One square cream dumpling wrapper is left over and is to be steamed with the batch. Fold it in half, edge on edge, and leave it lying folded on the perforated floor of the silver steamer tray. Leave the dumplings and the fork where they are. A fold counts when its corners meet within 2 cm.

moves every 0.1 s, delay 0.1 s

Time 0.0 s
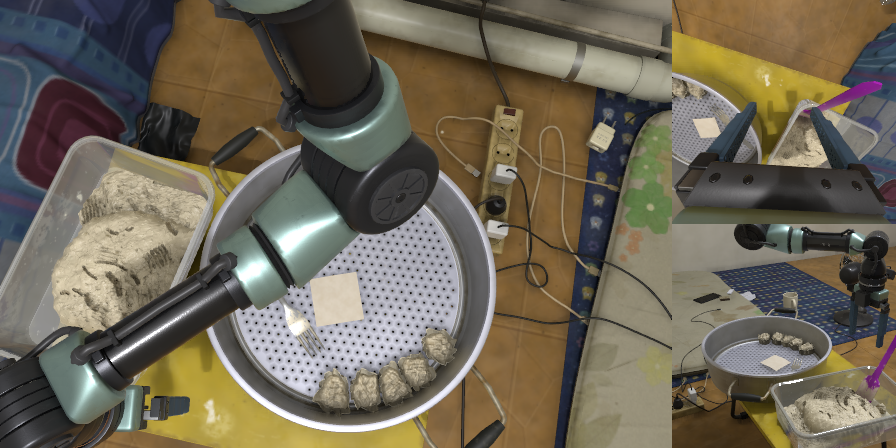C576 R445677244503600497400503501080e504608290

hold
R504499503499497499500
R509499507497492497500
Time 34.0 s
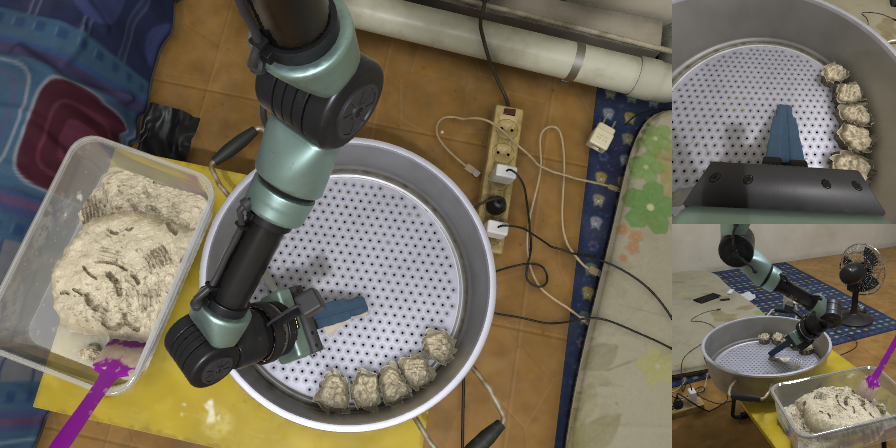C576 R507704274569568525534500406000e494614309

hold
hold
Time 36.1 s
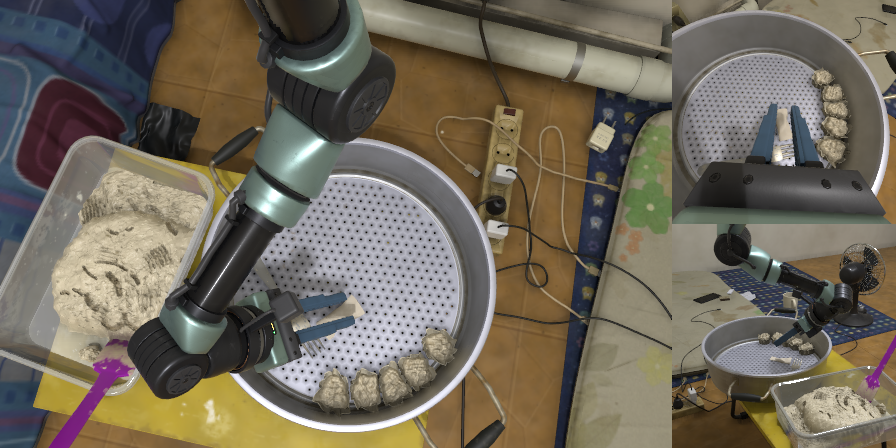C576 R502691272568569525534500406026e497613310

R495477499500500499539e494501509
R495482499e481504517
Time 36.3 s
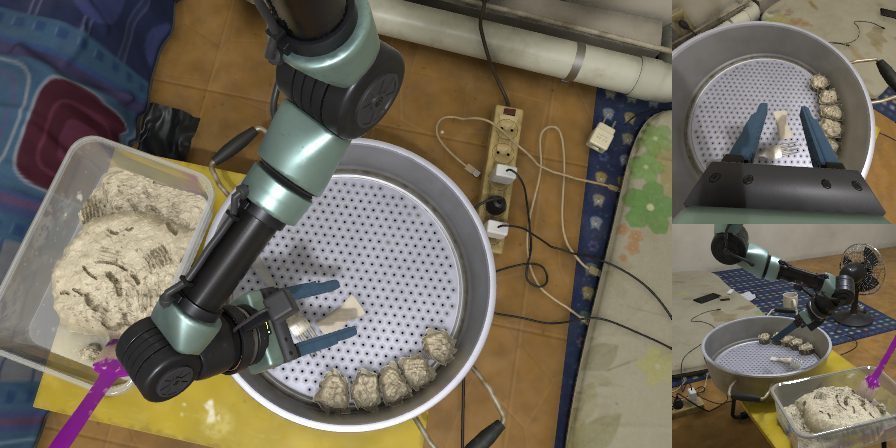C576 R501686271568569525535500406055e499613311

R496486498e475505517
R496488497e476504513
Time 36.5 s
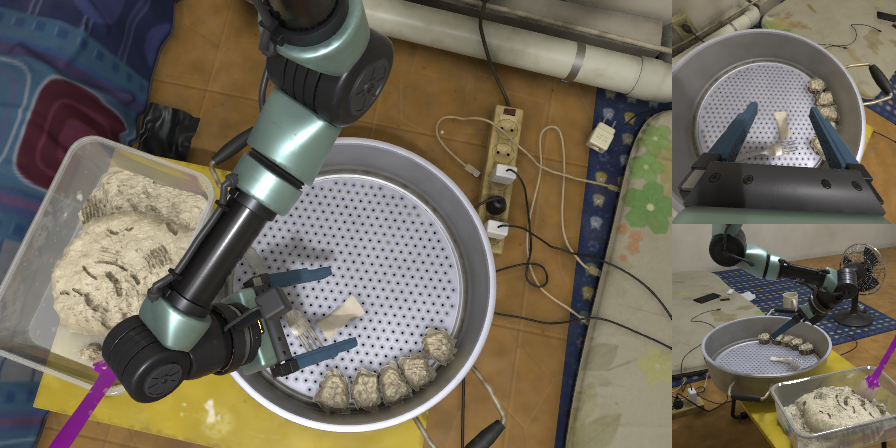C576 R499682271568569525534500406080e495614315

R496488497e478502510
R495488497e479501508
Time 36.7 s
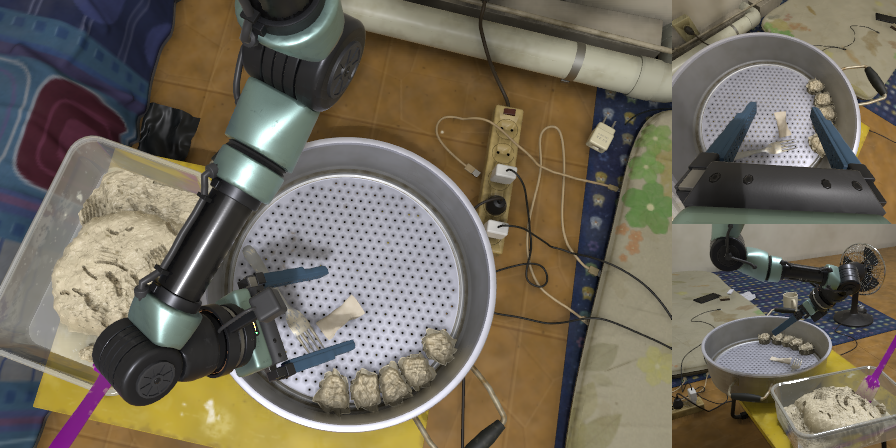C576 R499679271569568525534500406080e490614318

R496488498e481501507
R496488497e481500506
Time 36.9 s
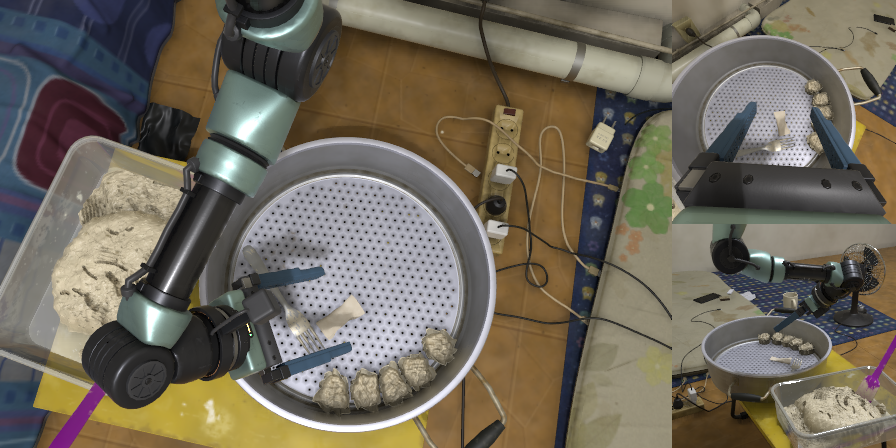C576 R497676270569568525534500406080e486615320

R493487497e479500504
R491487496e478499503
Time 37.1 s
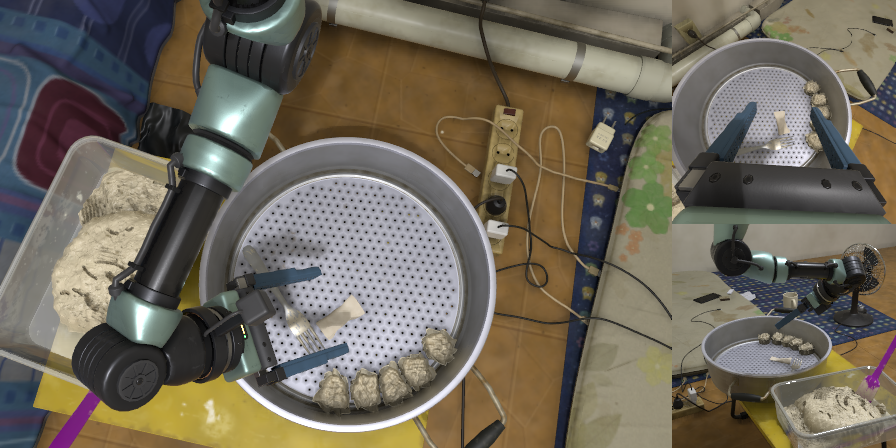C576 R497673269569568525534500406080e481615321

R493490497e482499501
R496495498e491500500
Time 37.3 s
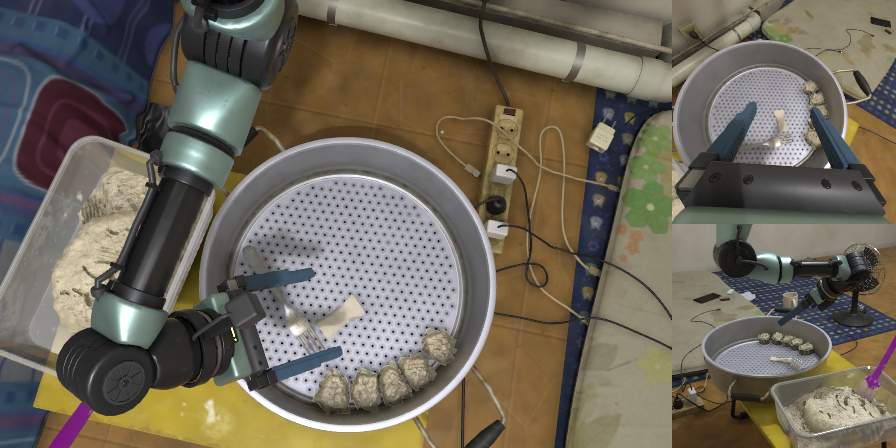C576 R495670268569568525534500406080e477614322

hold
hold
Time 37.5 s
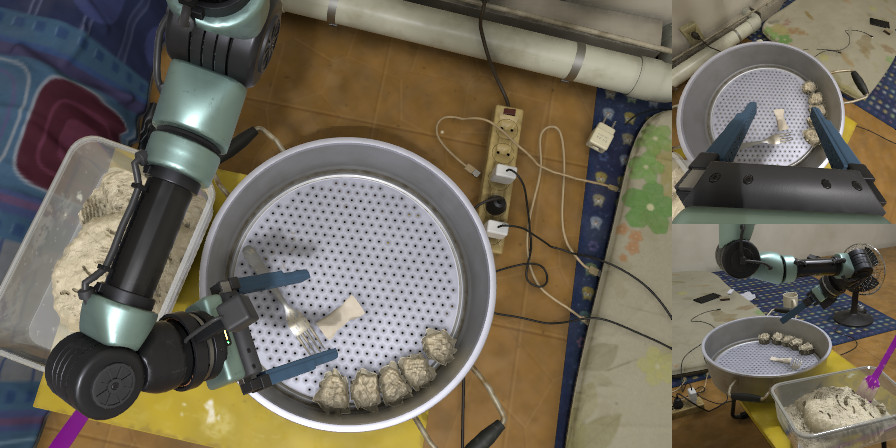C576 R494669268569568525534500406080e474614322

hold
hold
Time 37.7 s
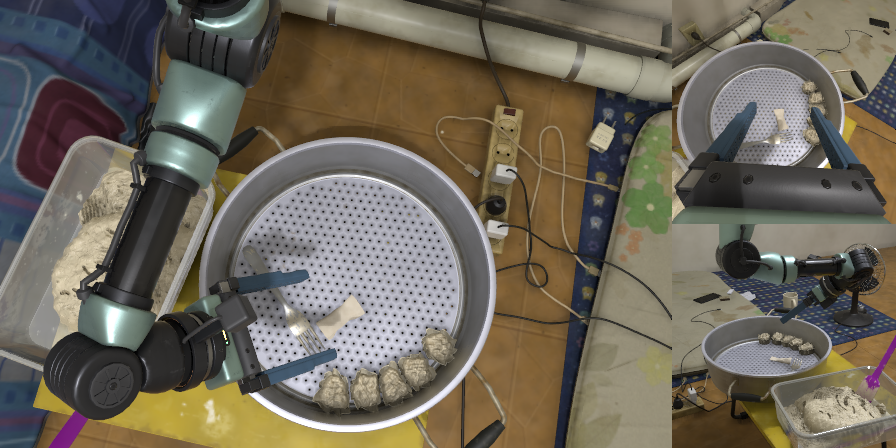C576 R493669268569568525534500406080e474614322

hold
hold
